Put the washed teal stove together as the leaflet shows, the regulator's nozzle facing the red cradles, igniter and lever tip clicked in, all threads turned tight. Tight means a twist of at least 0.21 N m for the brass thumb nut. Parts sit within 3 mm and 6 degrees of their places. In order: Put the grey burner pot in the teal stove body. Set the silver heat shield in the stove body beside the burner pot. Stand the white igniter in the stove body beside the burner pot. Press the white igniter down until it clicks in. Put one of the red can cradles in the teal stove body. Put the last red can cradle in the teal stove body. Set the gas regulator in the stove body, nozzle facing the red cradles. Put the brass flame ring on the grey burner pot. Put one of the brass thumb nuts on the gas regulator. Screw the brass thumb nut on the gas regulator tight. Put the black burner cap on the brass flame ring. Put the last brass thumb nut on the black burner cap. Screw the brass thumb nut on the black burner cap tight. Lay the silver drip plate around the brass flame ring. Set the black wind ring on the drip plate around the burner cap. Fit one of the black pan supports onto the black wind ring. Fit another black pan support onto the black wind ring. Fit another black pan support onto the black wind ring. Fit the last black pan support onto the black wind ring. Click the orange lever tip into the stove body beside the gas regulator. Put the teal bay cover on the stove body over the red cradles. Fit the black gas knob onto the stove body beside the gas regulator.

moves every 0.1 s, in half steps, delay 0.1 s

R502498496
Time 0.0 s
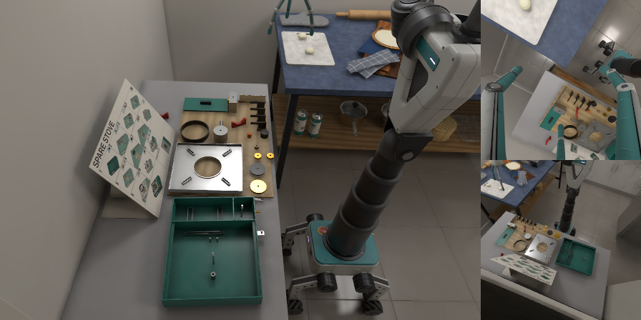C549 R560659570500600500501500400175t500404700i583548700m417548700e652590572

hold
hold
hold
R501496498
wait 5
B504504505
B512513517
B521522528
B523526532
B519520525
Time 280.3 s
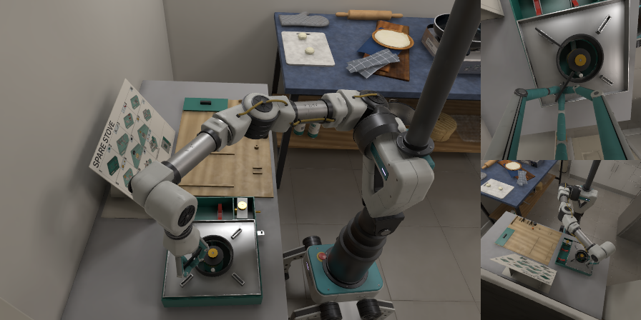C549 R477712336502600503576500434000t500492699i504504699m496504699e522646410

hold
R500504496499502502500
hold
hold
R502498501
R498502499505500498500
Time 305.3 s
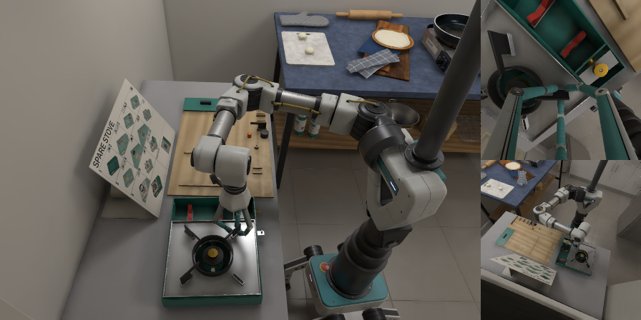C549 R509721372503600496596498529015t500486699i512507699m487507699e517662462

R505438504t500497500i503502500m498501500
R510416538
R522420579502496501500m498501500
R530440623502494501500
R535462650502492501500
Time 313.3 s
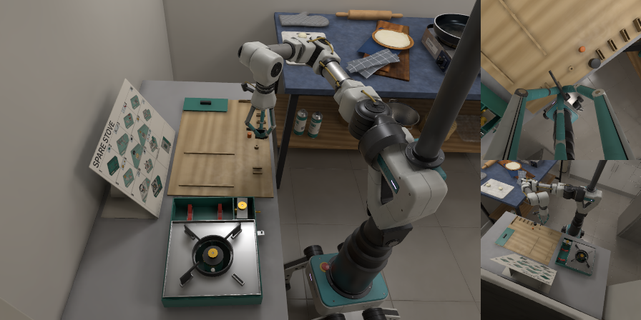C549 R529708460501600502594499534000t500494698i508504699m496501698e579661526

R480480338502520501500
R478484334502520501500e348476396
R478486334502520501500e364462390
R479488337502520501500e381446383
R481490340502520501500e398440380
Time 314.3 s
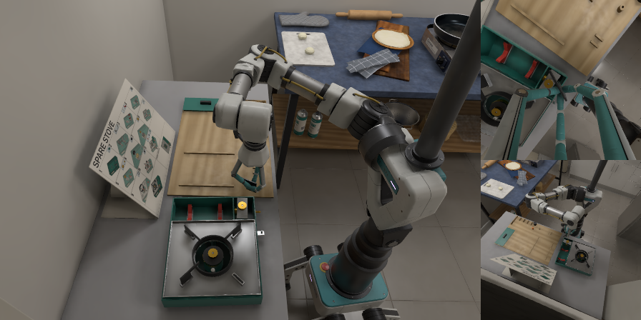C549 R519704393503600506600497506000t500494698i508504699m496501698e523646472

R480506339502520501500
R480508339501520503500
R479512341501518503500
R480516344501518503500e485496351
R481522351501518503500e494500360
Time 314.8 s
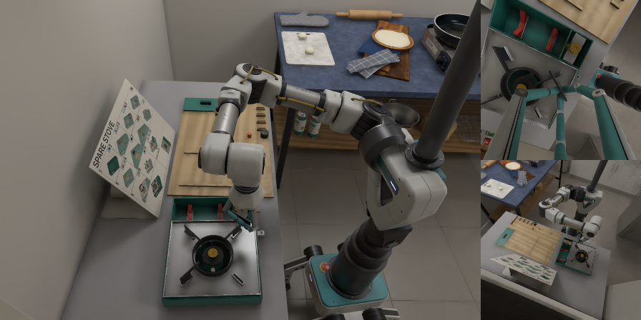C549 R515705365504600507600497494000t500494698i508504699m496501698e516644447

R483528361501518503500
R487534385501514503500
R491540413501510503500
R495534446499506502500
R497522474
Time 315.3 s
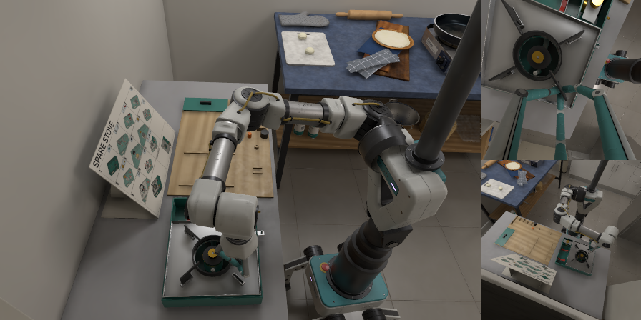C549 R511711338504600509598498483000t500494698i508505699m496501698e516645420

hold
hold
R504498497499500502500
hold
hold
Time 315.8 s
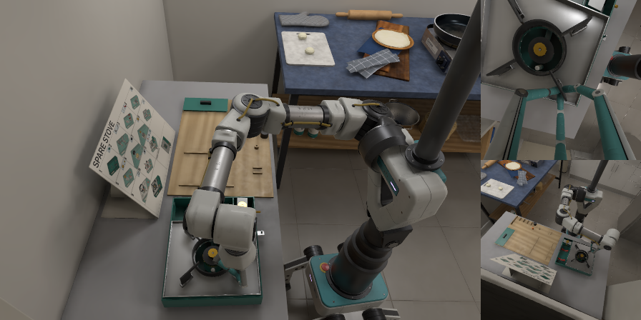C549 R510714335504600508598498481000t500494698i508505699m496501698e516647418

R506504496508500511500
R512510494517498519500
R512512493520498523500
R512508493517498519500
R506506496
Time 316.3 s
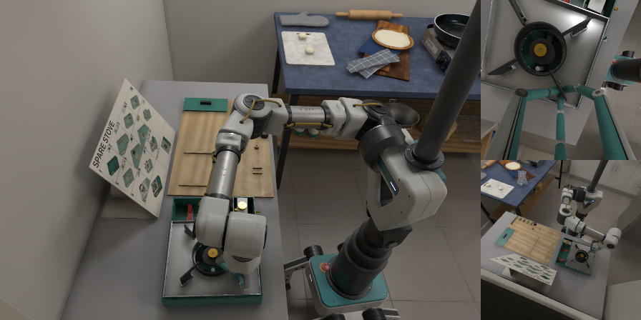C549 R511716335496599515598507482000t500494698i508505699m496501698e517645413

R504506500
R501504498
R500502496
R503502495
R506502496
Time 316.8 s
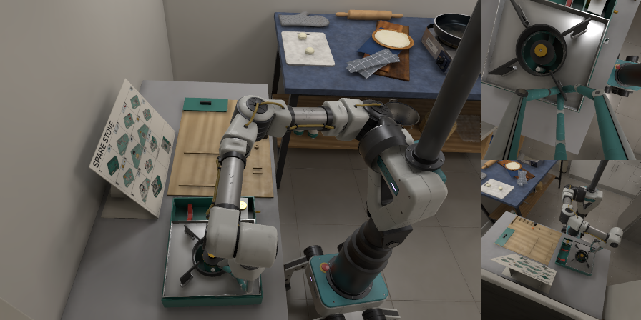C549 R511717335491598519598512483000t500494698i508505699m496501698e518644410

R506502496497500496500
R505500498493500492500
R499502502485500484500
R494504508481500480500
R492504507484500483500
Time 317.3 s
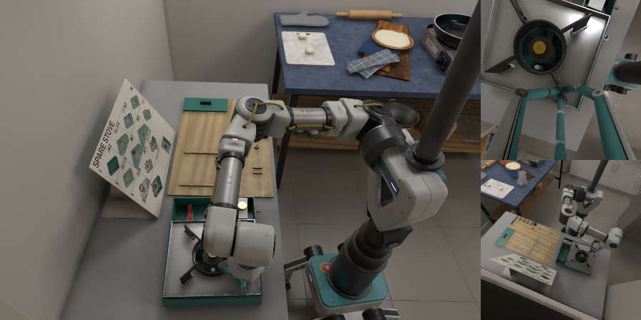C549 R512718334495599516598508483000t500494698i508504699m495501698e517645412

R496502505490500489500
hold
hold
hold
hold
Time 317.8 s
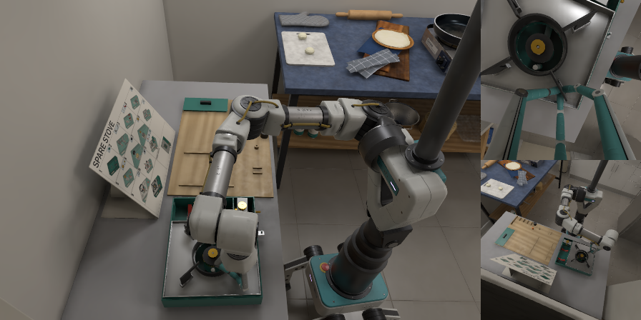C549 R511719335503600508598499482000t500494698i508504699m495501699e515649418

hold
R504498500
hold
hold
hold
R503508499
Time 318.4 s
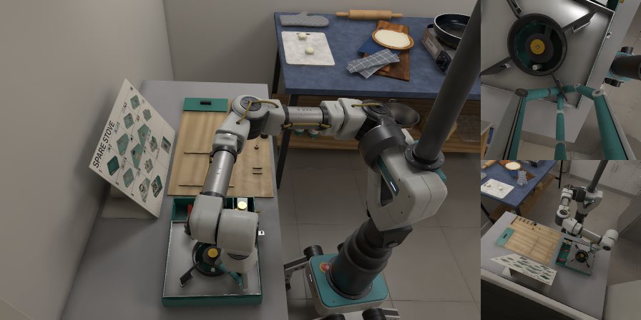C549 R511719335503600508598499482000t500494698i508504699m495501699e515649418

R503514499t500509497i487492495m512494495
R503514499t500503499i496497498m504498498
R503508499t500499500i501500500m499500500
Rt500499500i501501500m499501500
Rt500498500i501501500m499501500
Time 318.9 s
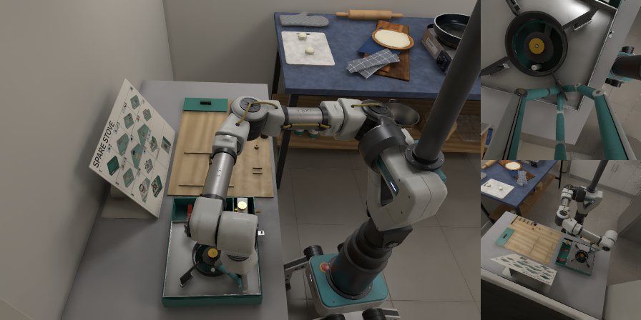C549 R511721335503600508598499482003t500492699i509505700m494501699e515650418

Rt500498500i502501500m498501500
Rt500496500i503502500m495504500
Rt500494501m494505501
Rm496504501
Rt500498501
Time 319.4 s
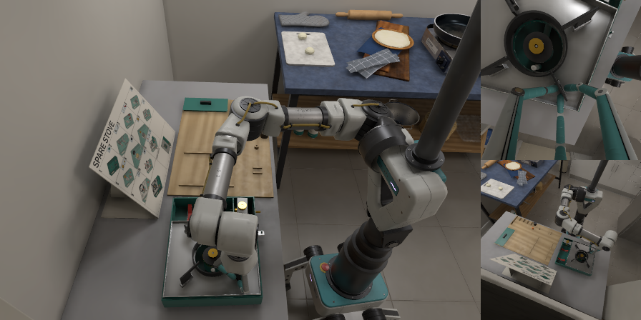C549 R511721335503600508598499482015t500486699i512507700m488506699e515650418

Rm500501500
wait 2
R503468499
R502440505500498500500t500498500i502501500m498501500
R505418536502488501500t500493500i507504500m493504500
R509420578503474499500t500493500
R511440621506460496500
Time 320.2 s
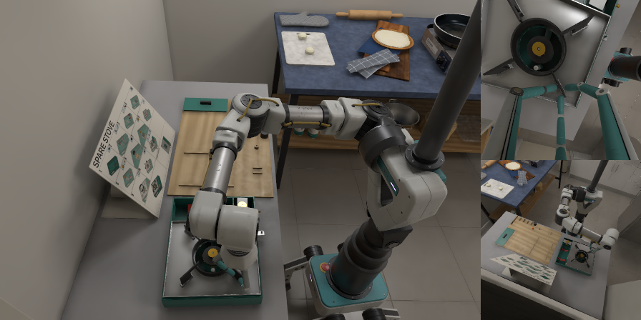C549 R511712338502600509599499485026t500480700i517510700m483510700e516645422

R513462648507452495500e501470627
R514480660508448493500e509472639
R516492661508446493500e516478643
R516498661508446493500e524484640
R515504658511446492500e533484640
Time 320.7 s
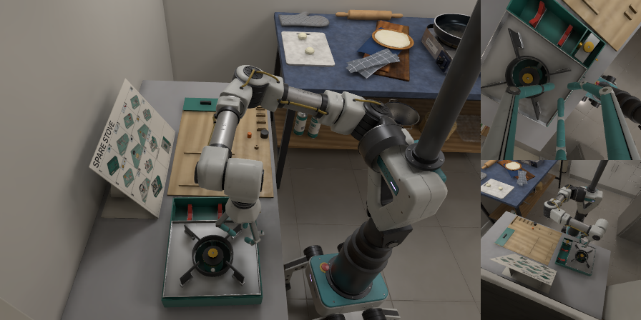C549 R513706365502599513599497515032t500478700i520511700m481511700e516640444

R515506658511448492500e539492636
R517508659509448491500e546502635
R514512660510448489500
R514512660510446489500e563512637
R516514661510446489500e576506634
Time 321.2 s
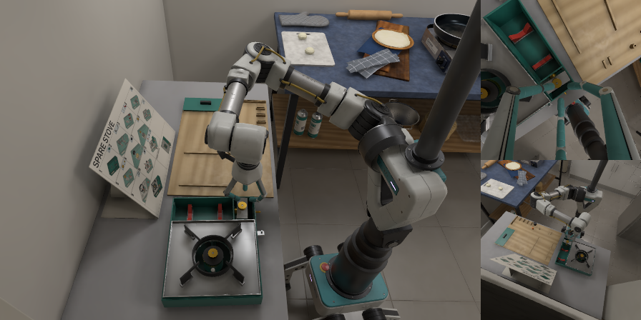C549 R515708397501598518586490550032t500478700i520511700m481511700e524639472

R516516661510446489500e584514631
R516518661508448488500e592528628
R516522661509448486500e598540625
R514524660509448486500
R514526660511448487500
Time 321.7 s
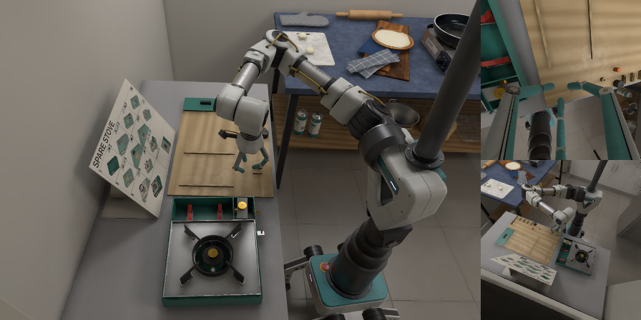C549 R518712434501597524558480579032t500478700i520511700m481511700e545644504

R515528658511450487500
R516530656511450486500
R515532654510450485500
R514536651510452485500
R514542642509456486500
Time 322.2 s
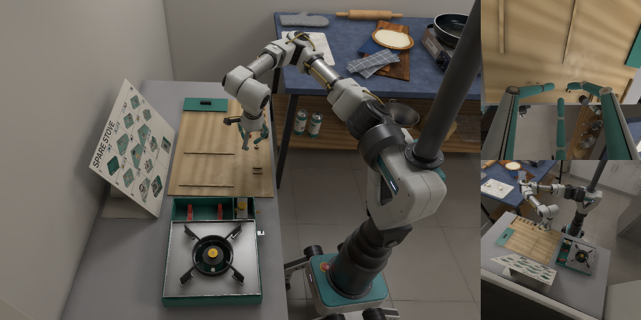C549 R520717463500596529529472591032t500478700i520511700m481511700e564653519

R514546629508460488500
R510546600507468490500
R508544571505478494500
R503530539
R503516517
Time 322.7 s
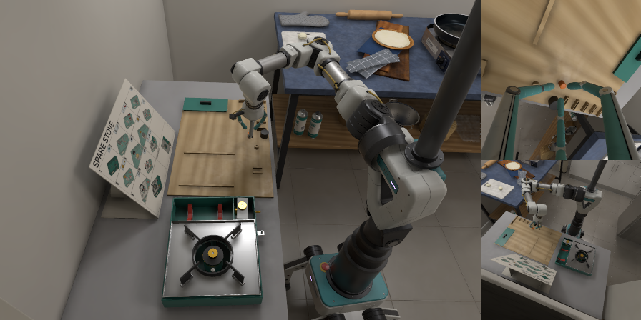C549 R522727488500594534502466594032t500478700i520511700m481511700e584662527

hold
hold
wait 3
R501496498
R501494498
hold
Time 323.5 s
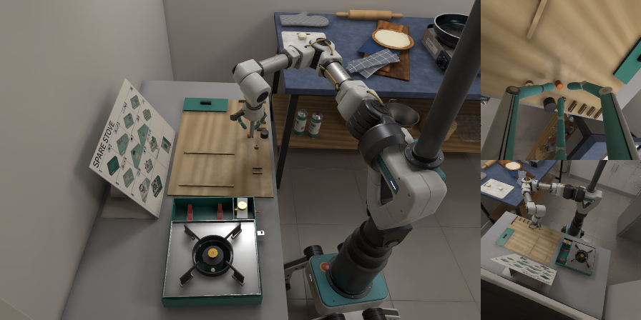C549 R522729491500594534500466594032t500478700i520511700m481511700e586663528

hold
hold
hold
R500514500500498500500
R501530503
R500540504
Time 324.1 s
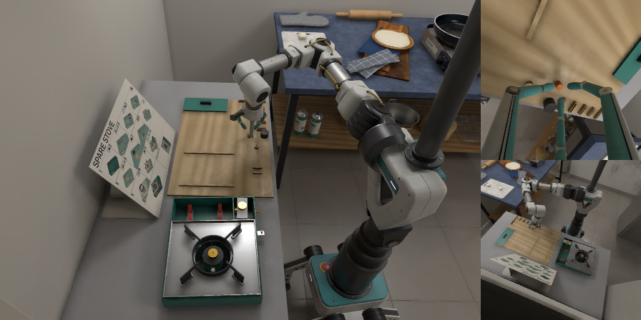C549 R522730491500594534500466594032t500478700i520511700m481511700e586663528

R502538505
R504526502
hold
hold
Rt500503500i497498500m503499500
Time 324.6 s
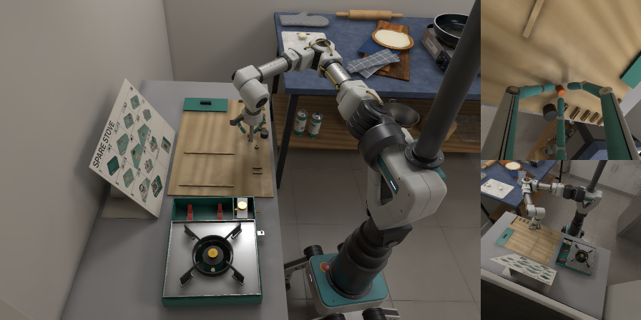C549 R522736491499594534499466594031t500479700i520511700m481511700e587664528

Rt500505500i495497500m505497500
Rt500505500i495497500
Rt500505500i495497500m504497500
Rt500505500i495497500m504497500
Rt500505500i495497500m505498500
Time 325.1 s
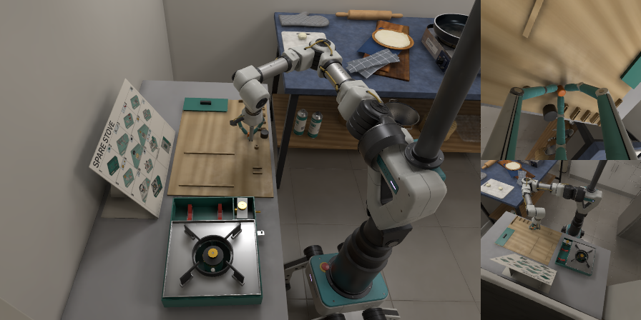C549 R522736492500594534499466594017t500486700i513508700m486508700e587664528

Rt500502499i497498499m503498499
Rt500507497i490494496m510495496
Rt500512495i484491492m516491493
Rt500514495i482490492m518490492
R501496498
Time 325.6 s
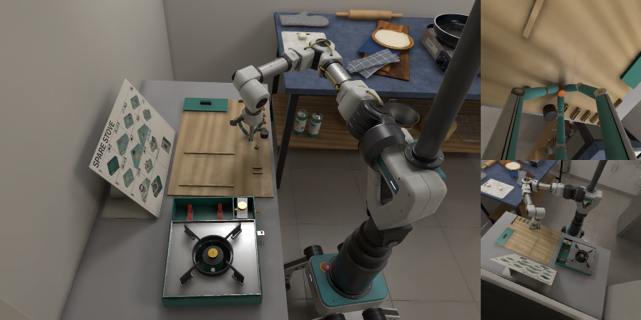C549 R522736492499594534499466594012t500489699i511506699m488507699e587664528

R501492498t500512496i483491493
R501486498
R501476498
R503468499
R503462499
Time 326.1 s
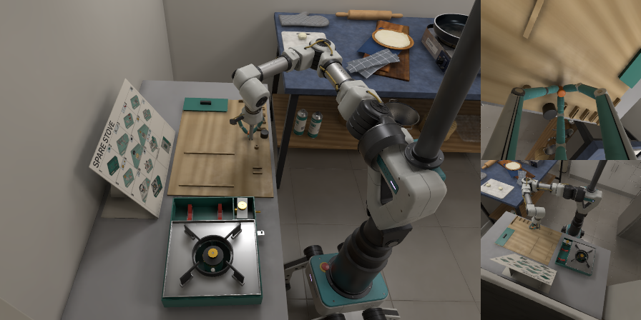C549 R522734492499594534499466594012t500489699i511506699m488506699e587664528

R503462499
R504470497
R504482497501500498500
hold
R501496498
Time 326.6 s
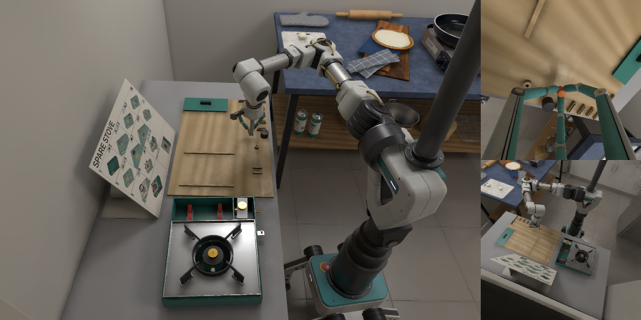C549 R522729492500594534499466594012t500489699i511506699m488506699e587663528

Ri483492493
hold
R503488488500496500500
R505472471498488499500
R507456439495476497500
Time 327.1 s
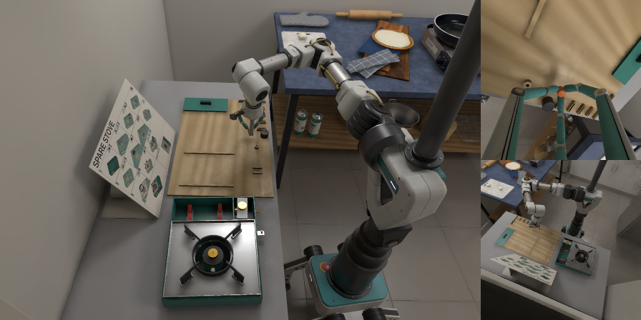C549 R522727490499594534497466594012t500489699i511506699m488506699e586663528

R512448401493462497500
R514450374491450496500e440468482
R516456357491442496500e429462477
R518464351491440496500e422458469
R517470349491438496500e414456461
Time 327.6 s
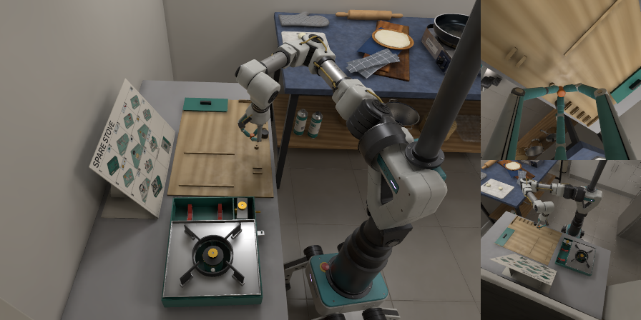C549 R523719470492596528470471591012t500489699i511506699m488506699e577658525

R517476349493438497500
R519478349492438498500
R519482349493438501500
R520486348495438502500e402458422
R519490345496438503500e399456409
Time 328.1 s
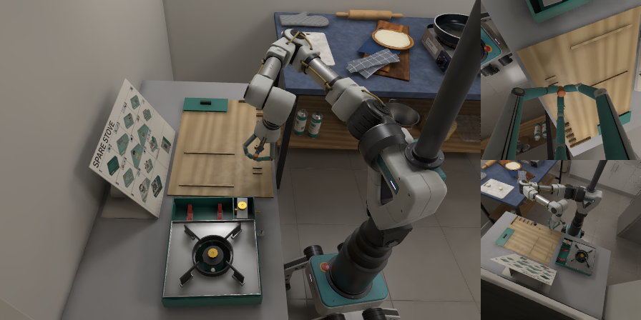C549 R526715439483597519434475571012t500489699i511506699m488506699e556649513

R519494345498438504500e400458399
R519498345498436504500e405466388
R518502347499436506500e412470382
R518508347501436507500e417474376
R520516348500438509500
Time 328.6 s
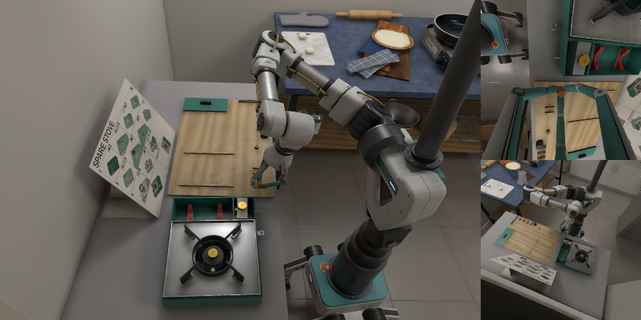C549 R528715408474596509411472536012t500489699i511506699m488506699e535640490

R518526356502440510500
R516538370502448510500t500511496i483493493m519491492
R514546398503458508500
R510550429502470505500
R506542459
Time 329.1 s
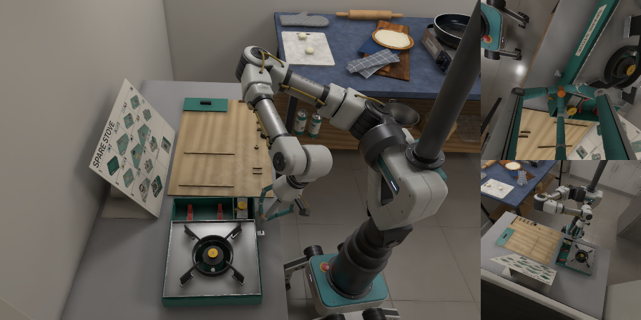C549 R531721381467594501406467501012t500489698i510506699m488507699e521638462

R504526482499492502500
R503512493
hold
hold
hold
R503510499
